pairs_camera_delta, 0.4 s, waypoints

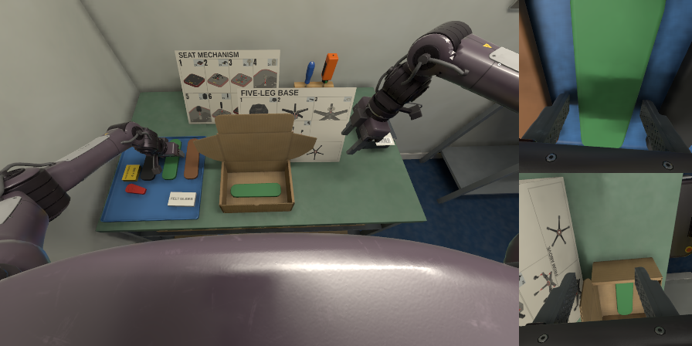R 266 -95 614, -20 45 87, 3 89 -46, 60. L -373 -77 882, -1 13 99, -100 2 -1, 74. Base. Camera 1573, 0 -46 -89

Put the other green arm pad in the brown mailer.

R: position x=+0 y=+0 z=+0 rotation rx=-0.2 ry=-0.4 rz=-0.3 | L: position x=+0 y=+0 z=-1 rotation rx=+0.2 ry=-0.4 rz=-0.5 grip=-23 | base forward=+0 left=+0 turn_left=+0.0
